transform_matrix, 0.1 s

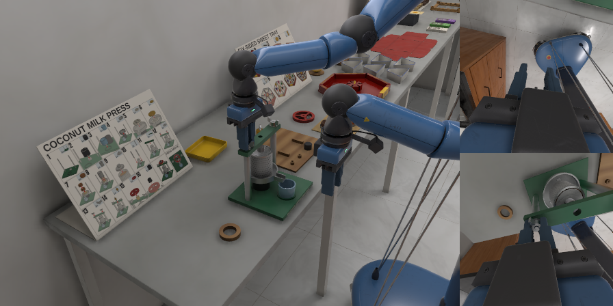R 608 75 212, 0 0 -100, -49 -87 0, 16. L 380 200 182, 0 0 -100, -40 -92 0, 34. Base. Camera 436 1015 788, 19 -82 -54, -98 -19 -6
right matrix: 0.869 -0.494 -0.001 0.608 -0.494 -0.869 0.000 0.075 -0.001 0.000 -1.000 0.212; gripper: 0.016
left matrix: 0.918 -0.396 0.003 0.380 -0.396 -0.918 0.003 0.200 0.001 -0.004 -1.000 0.182; gripper: 0.034
base: 0.000 0.000 0.000

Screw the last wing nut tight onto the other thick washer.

right matrix: 0.544 -0.839 -0.001 0.608 -0.839 -0.544 0.001 0.075 -0.001 0.000 -1.000 0.212; gripper: 0.008
left matrix: 0.918 -0.396 0.002 0.380 -0.396 -0.918 0.003 0.200 0.001 -0.004 -1.000 0.182
